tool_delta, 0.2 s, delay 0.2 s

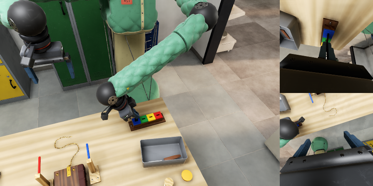R -290 453 480, 0 100 0, -98 0 -21, 110. L -15 713 507, 48 86 16, -28 -2 96, 4. Camera 798, 0 74 67, 100 0 0

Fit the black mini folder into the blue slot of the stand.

R500500500500500500500 L504501508500499500496
